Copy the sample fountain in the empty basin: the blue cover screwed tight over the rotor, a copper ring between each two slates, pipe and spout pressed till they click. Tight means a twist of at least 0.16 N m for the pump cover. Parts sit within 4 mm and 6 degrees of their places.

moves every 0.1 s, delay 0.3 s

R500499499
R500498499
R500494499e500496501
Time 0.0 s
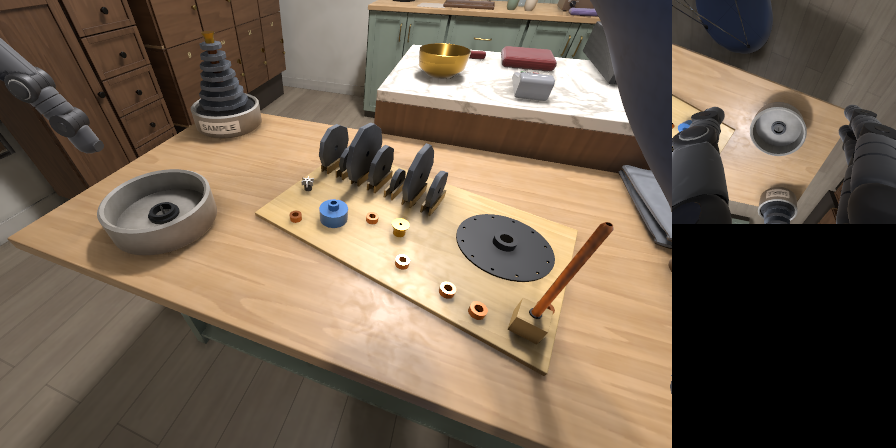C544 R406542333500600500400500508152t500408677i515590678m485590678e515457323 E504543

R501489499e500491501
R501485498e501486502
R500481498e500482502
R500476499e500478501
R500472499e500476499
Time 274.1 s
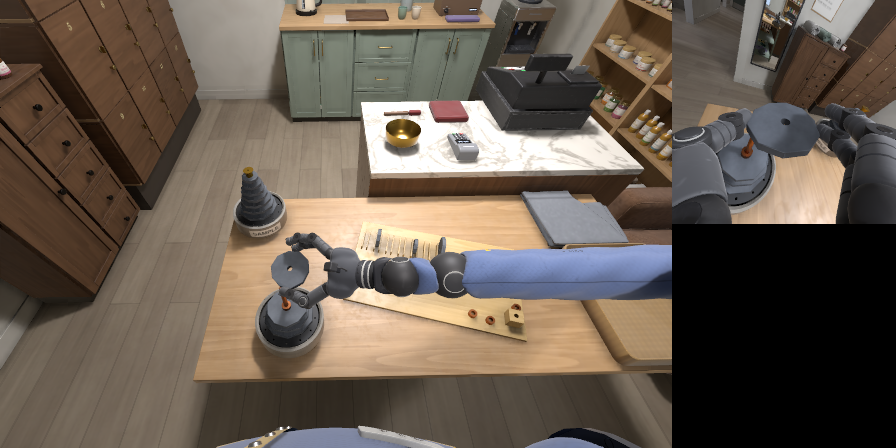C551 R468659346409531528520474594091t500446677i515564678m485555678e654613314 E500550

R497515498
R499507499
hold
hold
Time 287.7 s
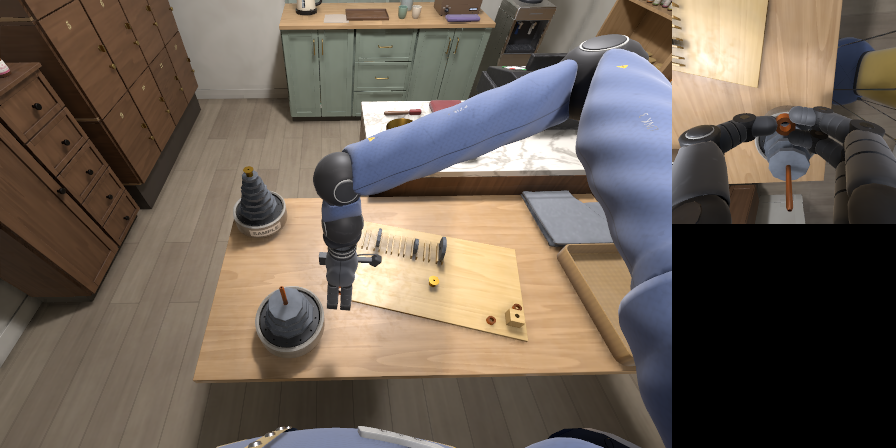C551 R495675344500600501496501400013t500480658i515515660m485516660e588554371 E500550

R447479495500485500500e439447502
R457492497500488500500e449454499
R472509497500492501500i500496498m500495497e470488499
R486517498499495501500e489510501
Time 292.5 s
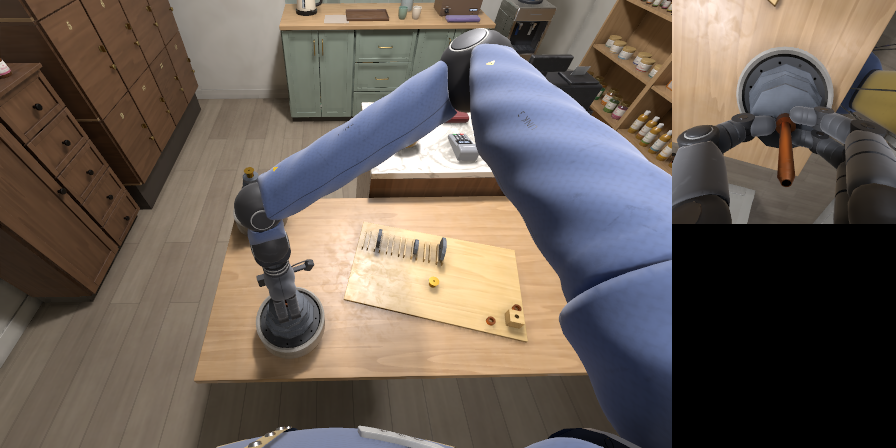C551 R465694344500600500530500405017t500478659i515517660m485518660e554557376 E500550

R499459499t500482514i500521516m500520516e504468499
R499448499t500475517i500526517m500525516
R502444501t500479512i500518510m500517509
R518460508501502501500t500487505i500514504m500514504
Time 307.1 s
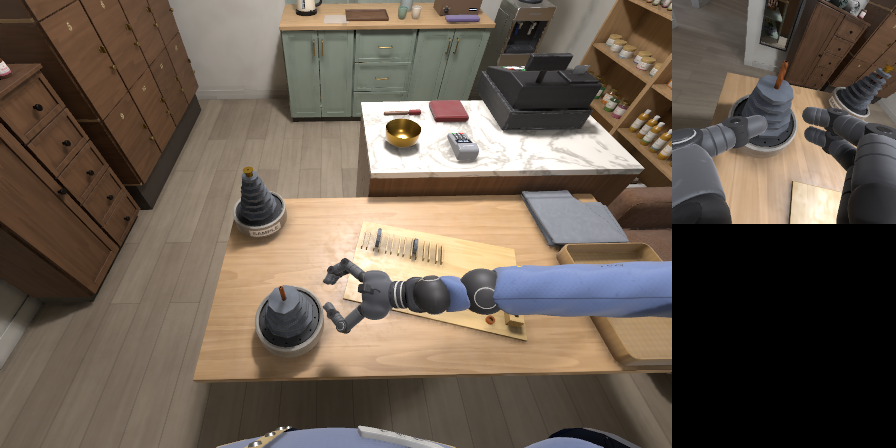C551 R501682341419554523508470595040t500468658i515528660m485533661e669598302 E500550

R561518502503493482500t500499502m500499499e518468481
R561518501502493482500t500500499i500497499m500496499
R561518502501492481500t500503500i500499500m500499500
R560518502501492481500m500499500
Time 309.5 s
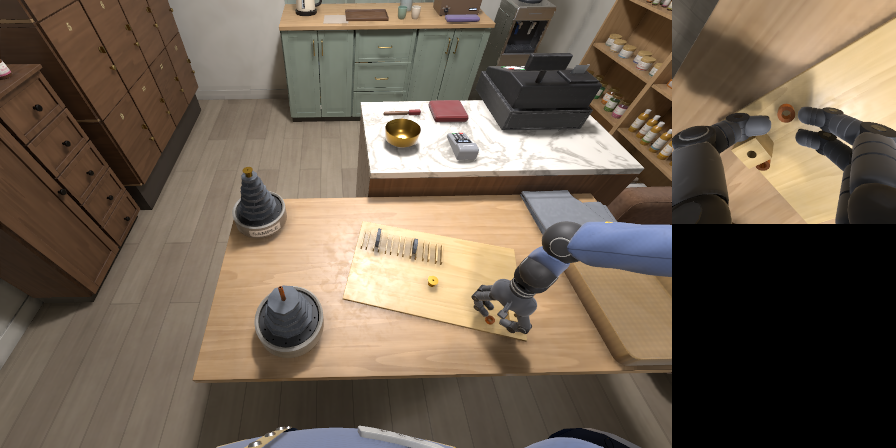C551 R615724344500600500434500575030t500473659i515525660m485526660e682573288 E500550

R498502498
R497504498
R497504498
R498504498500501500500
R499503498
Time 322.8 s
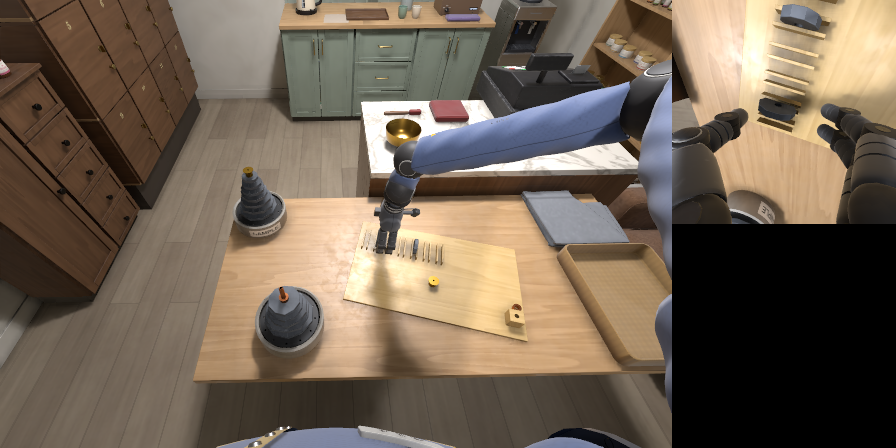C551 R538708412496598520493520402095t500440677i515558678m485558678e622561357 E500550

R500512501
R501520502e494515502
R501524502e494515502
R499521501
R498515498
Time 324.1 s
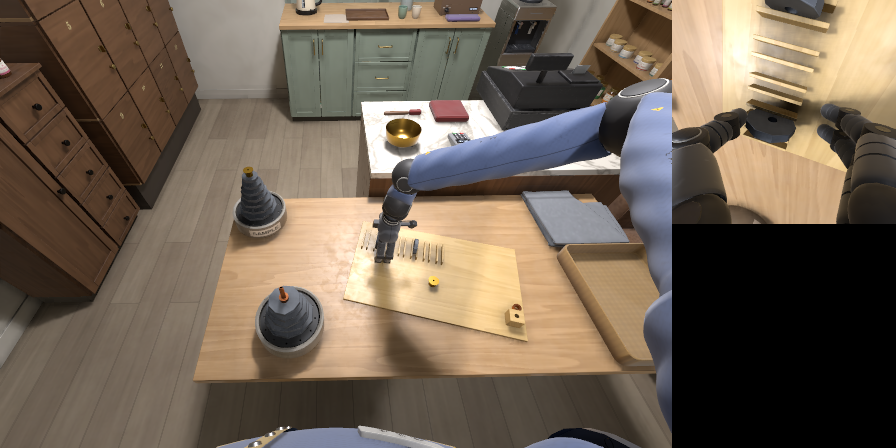C551 R538721411496598520493520402096t500440677i515558678m485558678e620569358 E500550

Rt500509500m500488500
Rt500515499m500488499
Rt500516499m500488499
Rt500516498m500488498
Rt500510499m500489498
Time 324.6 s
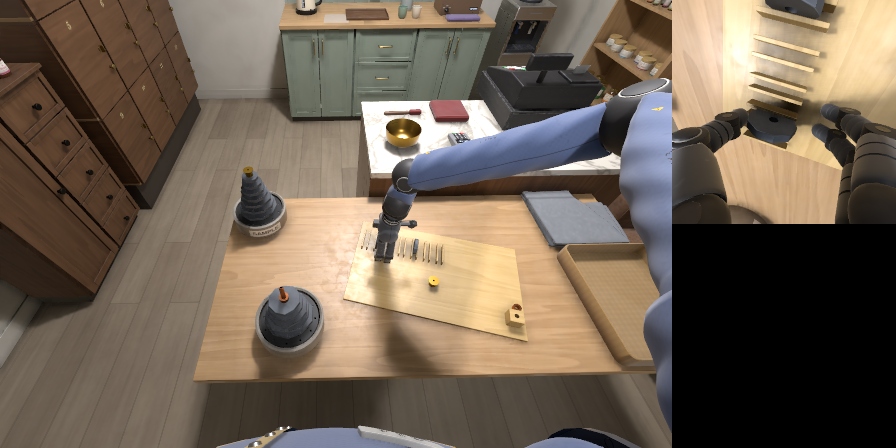C551 R538721411496598520493520402083t500446677i515558678m485546678e620569358 E500550

Rt500503500m500489498
Rt500497501m500489498
Rt500491501
Rt500487501
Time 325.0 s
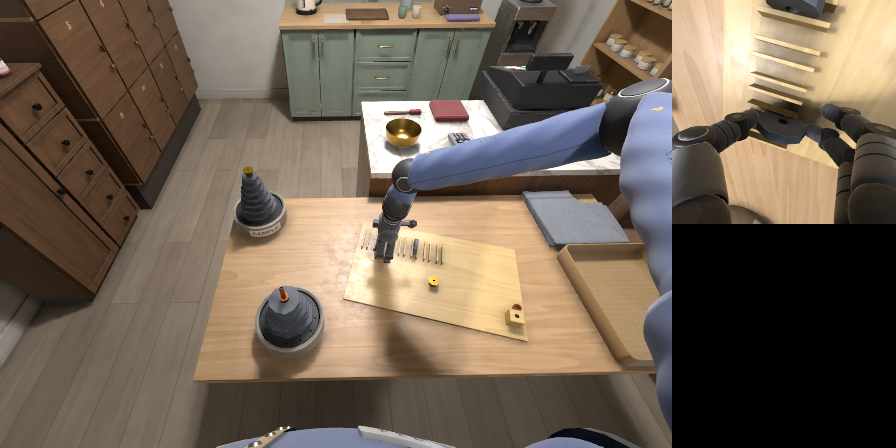C551 R538721411496598520493520402071t500455676i515558678m485539677e620569358 E500550

Rt500487500m500493498
Rt500502500m500494498
Rt500510499m500496499
Rt500513499
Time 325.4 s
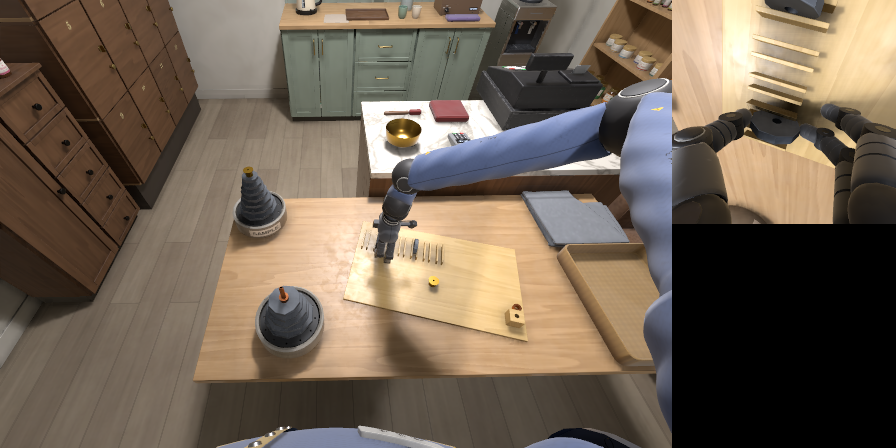C551 R538721411496598520493520402080t500441677i515558678m485530675e620569358 E500550

Rt500517499m500496499
Rt500517498m500494498
Rt500517498
Rt500517498
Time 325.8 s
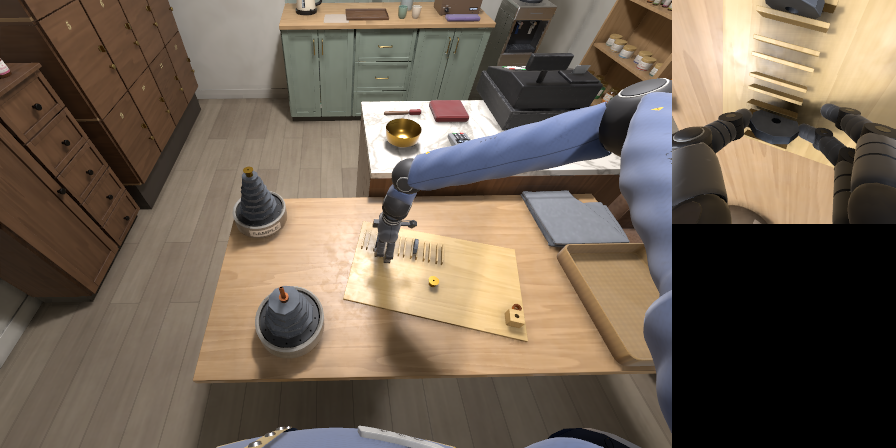C551 R538721411496598520493520402074t500448677i515558678m485530676e620569358 E500550

Rt500516498
hold
hold
R499491498
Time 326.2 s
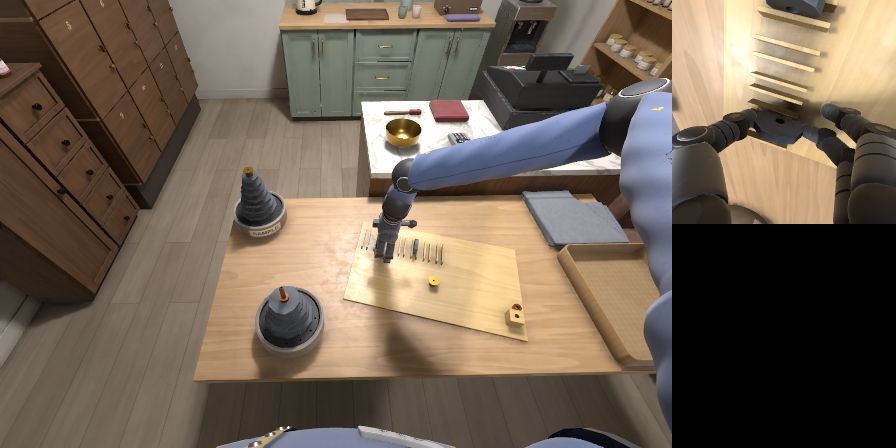C551 R538720411496598520493520402071t500453676i515558678m485535676e620568358 E500550

R499480498
R497466497500503502500
R493457493500508506500e517479492
R486461485500517512500e527490485
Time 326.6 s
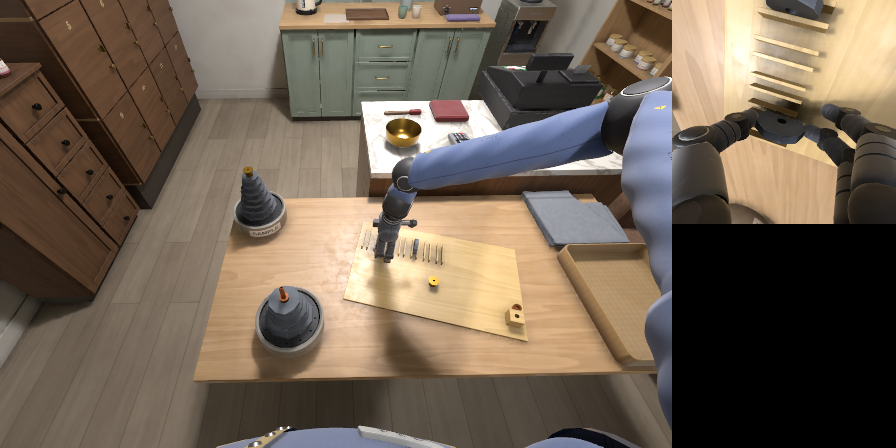C551 R538717411496598520493520402070t500455676i515558678m485537676e621566358 E500550

R479468479499525517500e534504479
R477478474498529520500e536517475
R476480475497529522500e535519473
R475482475495529523500e532521473
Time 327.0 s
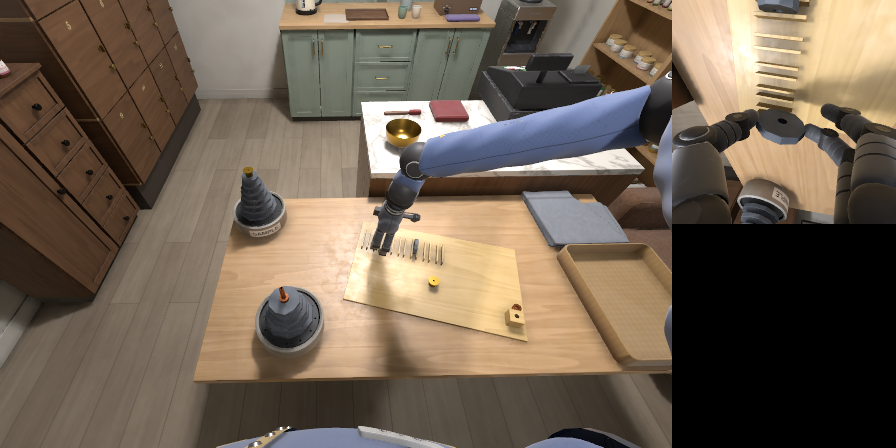C551 R532702406486596523468517407070t500455676i515558678m485537676e631562352 E500550

R475482475493528523500e531523472
R475482475491527523500e529523472
R475482475490527524500e529522471
R475482474489526524500e527522471
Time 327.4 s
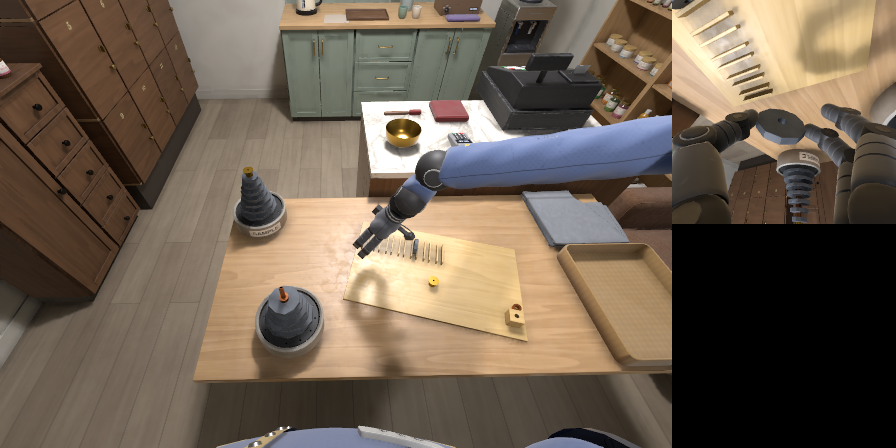C551 R520693395465590527427492432070t500455676i515558678m485537676e644569342 E500550

R475483474488525524500e523524472
R475483475486524525500e521524472
R475483475484523525500e519523473
R475483475483522525500
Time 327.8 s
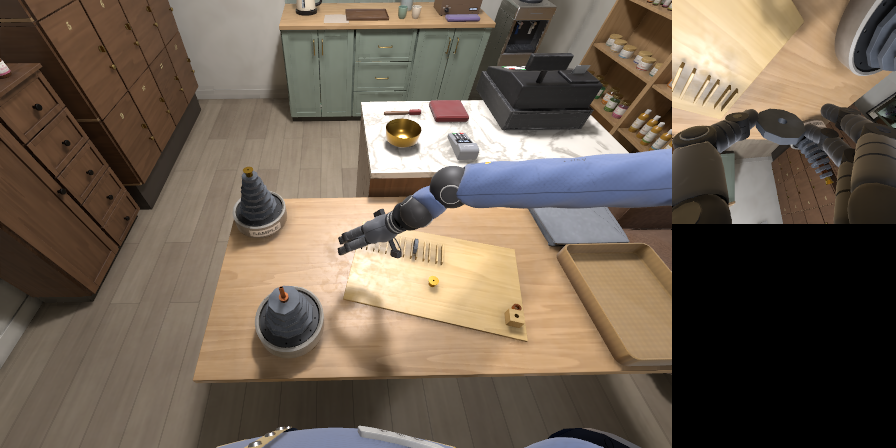C551 R509685385447580530416456468070t500455676i515558678m485537676e653578332 E500550

R475482475482521525500
R475483474481520525500
R475483474480519525500
R475483475479517525500e507523480
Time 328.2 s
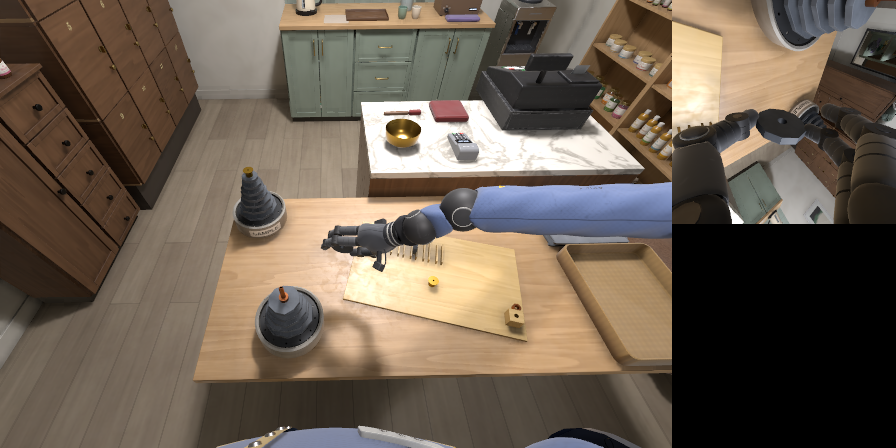C551 R499678375432566531433426509070t500455676i515558678m485537676e658588322 E500550

R475483475478515525500
R475484475477514525500
R475484475476513524500
R475483475475511524500
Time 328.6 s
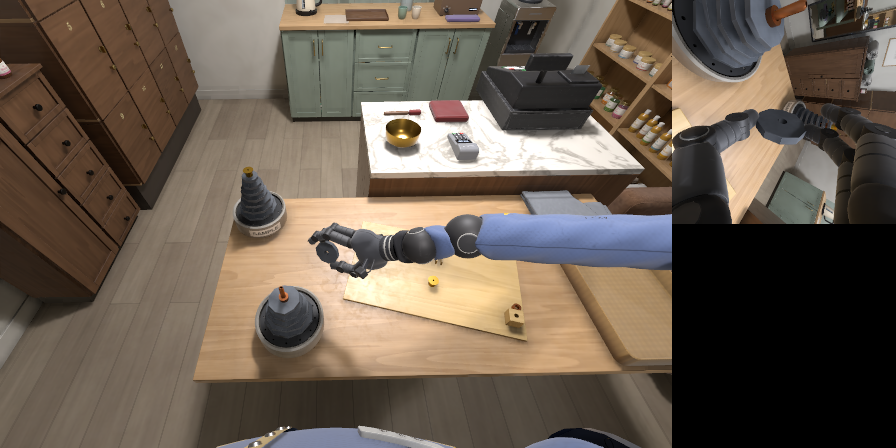C551 R490671366420552531463417543070t500455676i515558678m485537676e661597315 E500550

R474483474474509525500e497526486
R474483475474508525500e495526487
R474484475474507523500e493528487
R475486476475505522500e491529488
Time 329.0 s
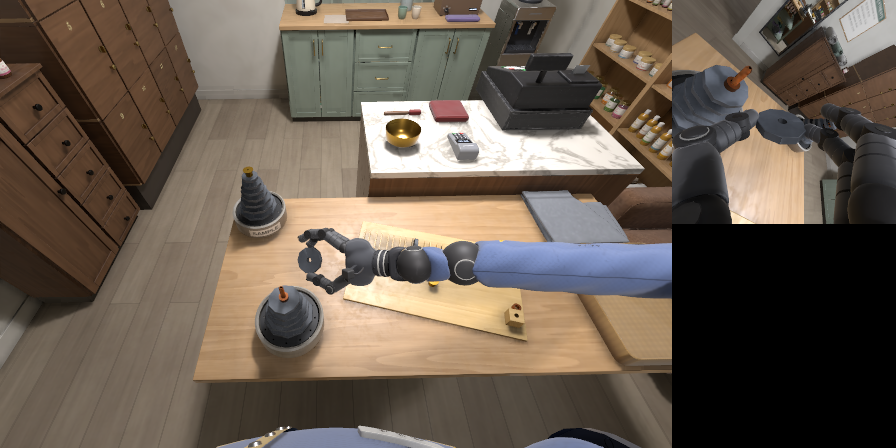C551 R478663355410531530504437578070t500455676i515558678m485537676e660609309 E500550

R478492478477503520500
R483505483482502516500
R488517488488501511500
R494520493494500506500
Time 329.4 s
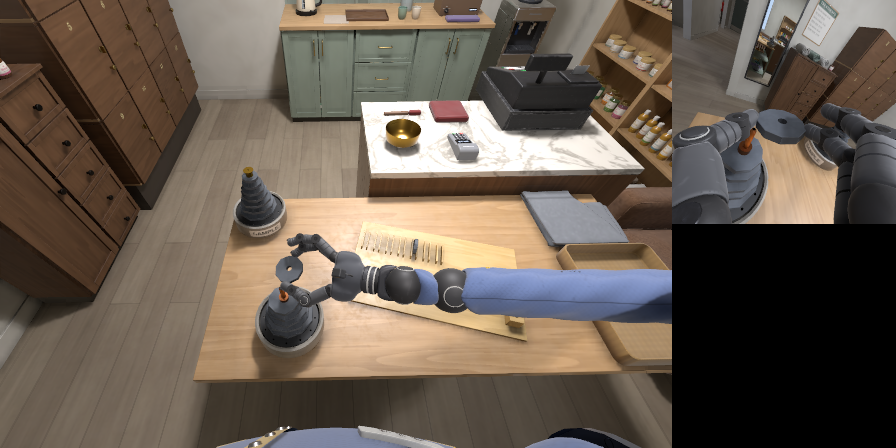C551 R469658347405515528523469592070t500455676i515558678m485537676e655621306 E500550

R497515497
R499508499
hold
hold
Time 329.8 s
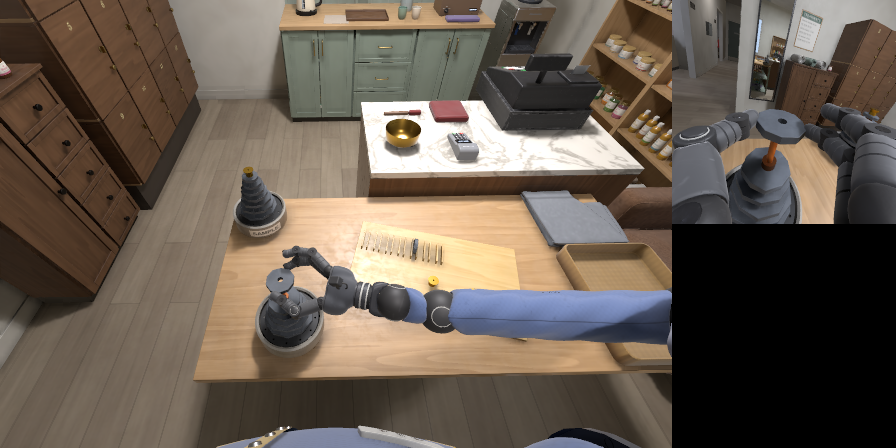C551 R466665344404508527526483595070t500455676i515558678m485537676e652629302 E500550

hold
R498500498
R498502498
R497503498
R497504498
R498504498e500499501
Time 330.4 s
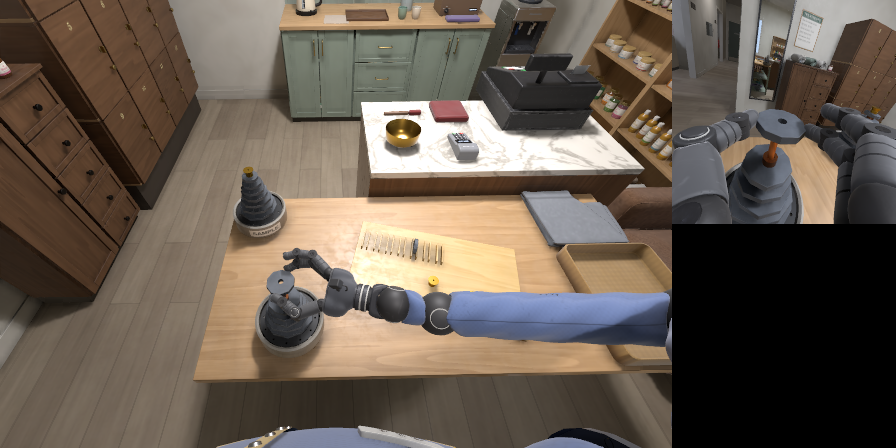C551 R466666344404509527526482595070t500455676i515558678m485537676e652630302 E500550

R499504498
R499503499
R498504498
R498504498
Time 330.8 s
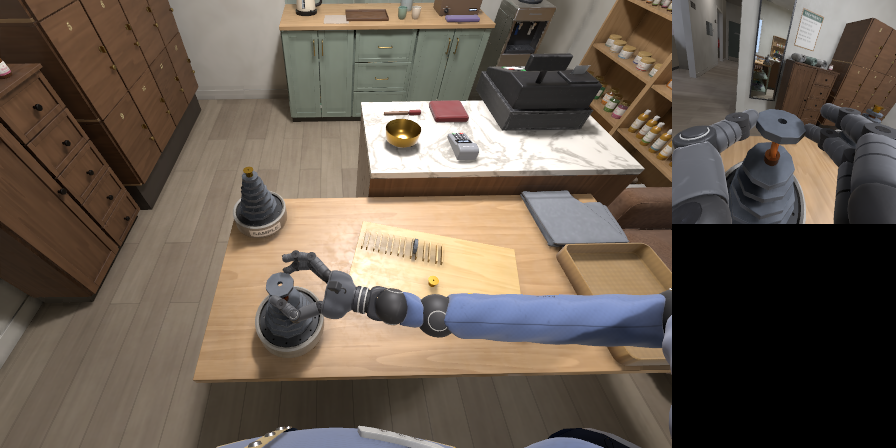C551 R466668344404509528526482595070t500455676i515558678m485537676e651630302 E500550

R499504499
R499504499
R499504499
R499503499
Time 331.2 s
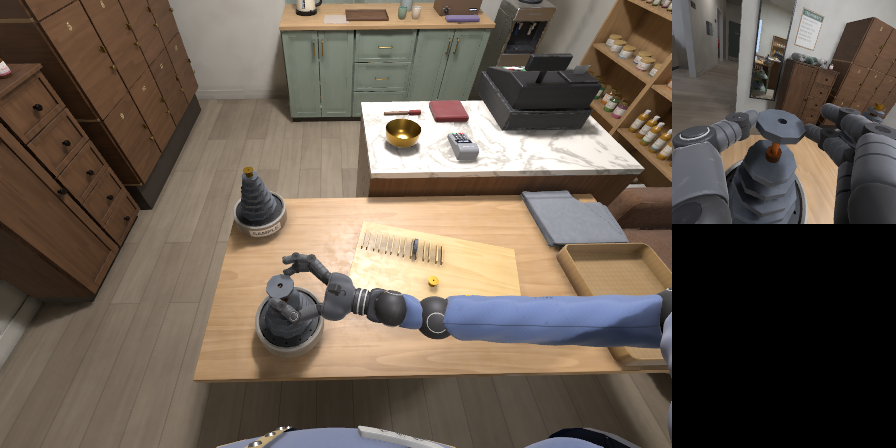C551 R465670343404509528526482595070t500455676i515558678m485537676e650631302 E500550

R499501499
hold
hold
R499504499
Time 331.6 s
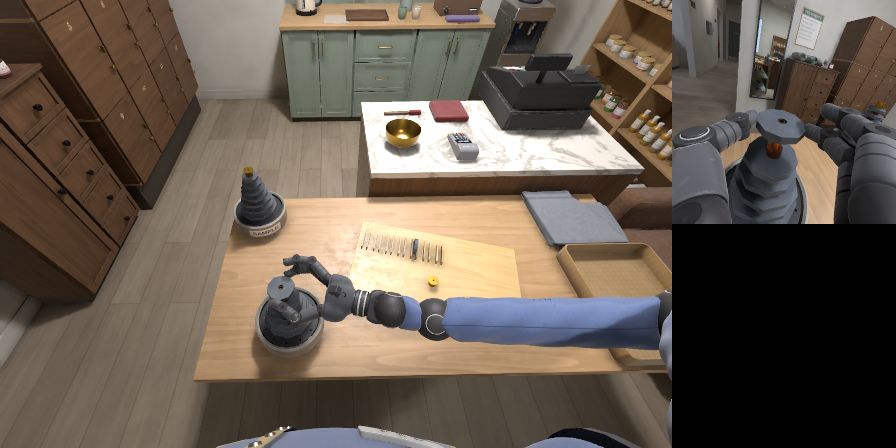C551 R465672343404509528526482595070t500455676i515558678m485537676e650632301 E500550

R499510499
R499515499
R499516499
R499513498e498502500
R499509498
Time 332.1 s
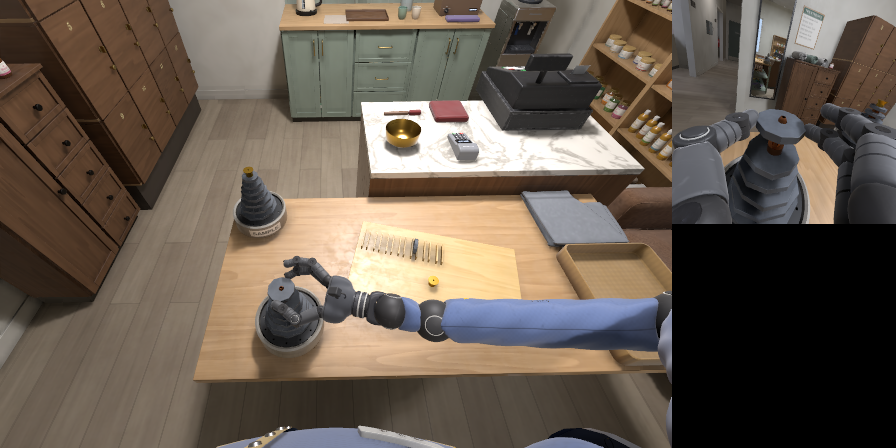C551 R465676343404509528526482595070t500455676i515558678m485537676e649633301 E500550

R499504500
hold
R499499499
hold
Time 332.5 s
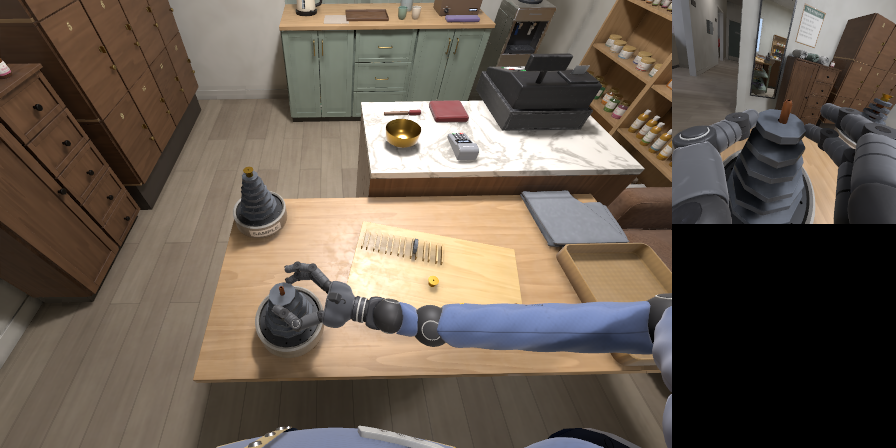C551 R465681343404509527526482595070t500455676i515558678m485537676e648635301 E500550

Rt500491500m500509500
Rt500485500m500510501
Rt500483500m500511501
Rt500491500m500509500
Rt500501500m500502500
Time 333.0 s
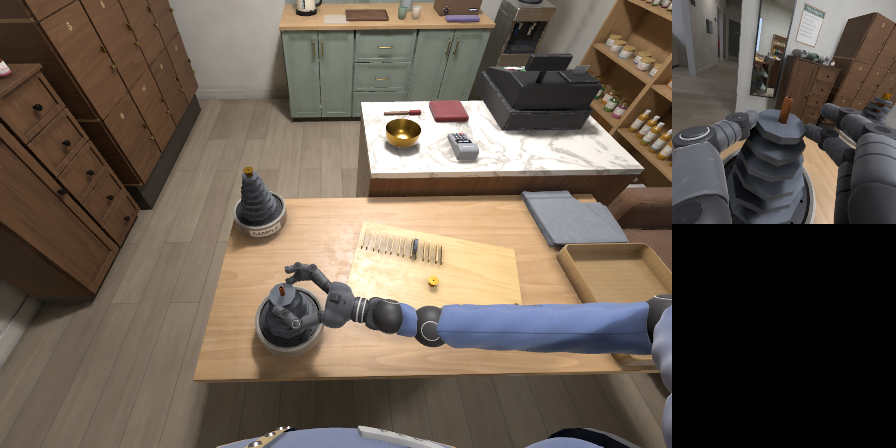C551 R465681343404509528526482595074t500453676i515558678m485540676e648635301 E500550

Rt500505500m500499501
Rt500505500
Rt500503500m500498501
hold
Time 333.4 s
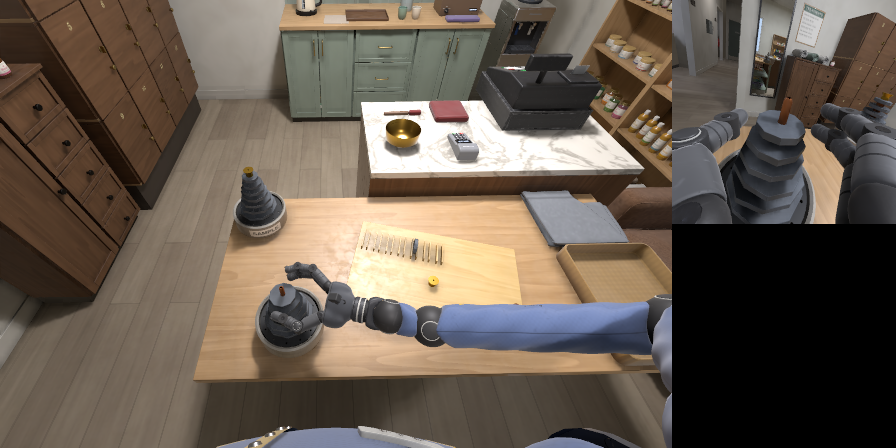C551 R465681343404509528526482595089t500442676i515558678m485549677e648635301 E500550

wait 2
R499491499t500508498i500491500m500492488
R500481499t500512492i500488499m500488482
R505469500500500498500t500512490i500488497m500489484
R513464500500500496500t500512486i500488490m500490492e521471503
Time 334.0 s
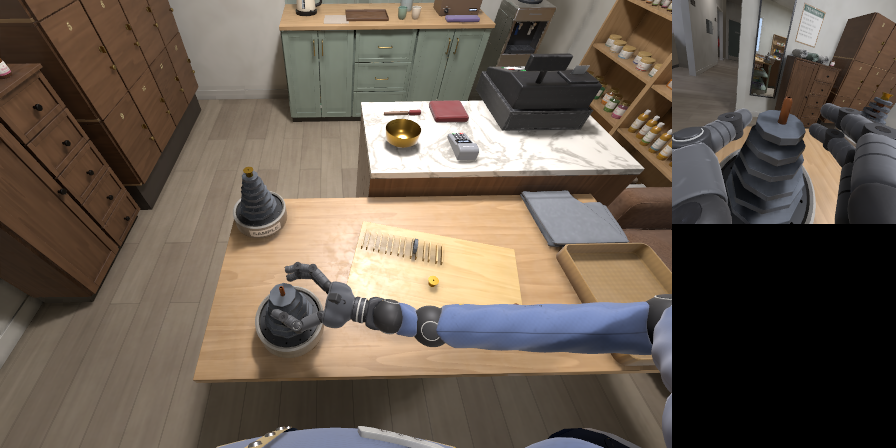C551 R465681343404509528526482595084t500446676i515558678m485546678e648634301 E500550

R531476501501499491500t500511489i500486484m500491498
R550495503502499487500i500488486m500495499
R560509504502498485500t500505497i500490492m500496500e541449481
R561515504502498484500t500503499i500492497m500498500e538449481
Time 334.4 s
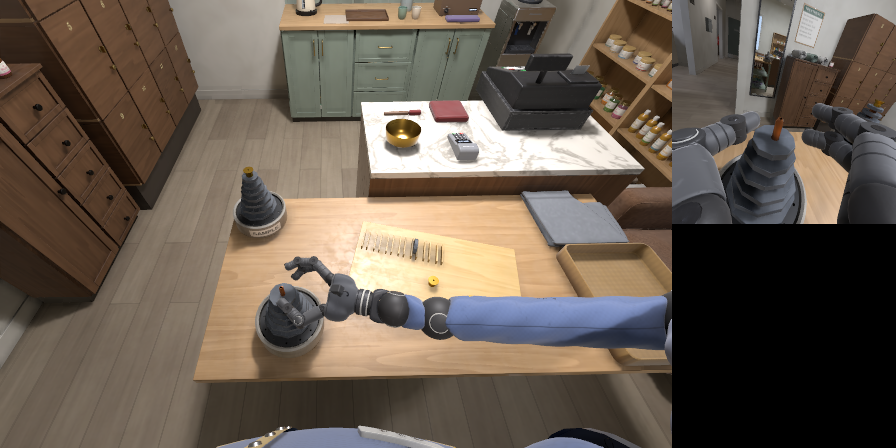C551 R470668344405512528525481595052t500462664i515541672m485531661e657624301 E500550

R560516504501497483500t500503500
R559517504501497483500t500503500
R559517504501497483500t500493504i500499500m500499500
R560518504501497483500t500502500i500499500e522461478
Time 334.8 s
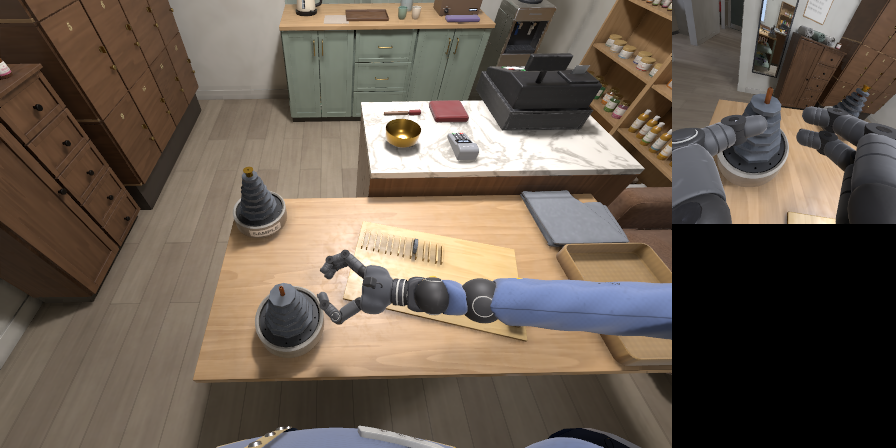C551 R498674345410535526517473595035t500470658i515527660m485526660e672604292 E500550

R561517504501496483500e519463479
R560518505501496483500t500506498e516467481
R560518505500496483500
R559517504500495483500m500501500
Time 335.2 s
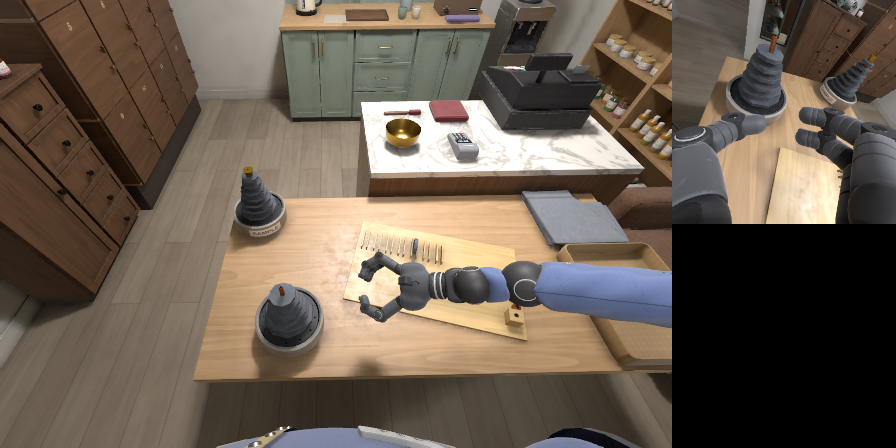C551 R520681347418552524508469595035t500469660i515526660m485525660e681588283 E500550

R561518504500495483500
R561518505499495483500
R560517504499495483500
R560517505499495482500e504487494
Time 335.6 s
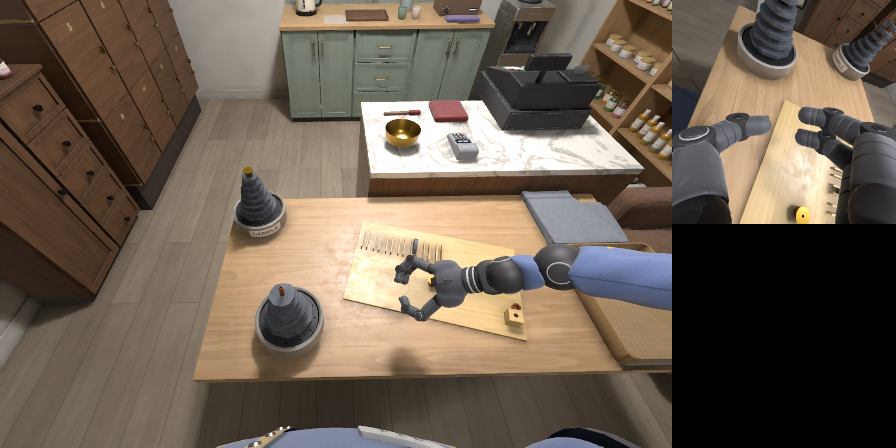C551 R546689348431569520495467594030t500473659i515526660m485525660e686578275 E500550

R559518504499495483500e502488498
R560518505498494483500
R560518504498494483500
R559518504498494483500
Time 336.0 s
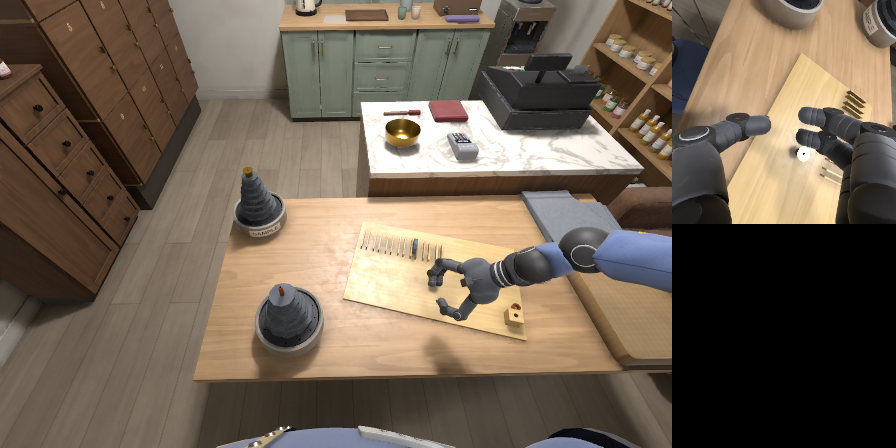C551 R572697350447583515481471594030t500473659i515526660m485526660e687573271 E500550

R559517504498494483500
R560518504497494483500
R560518504497494483500e497499511
R559518504497494484500
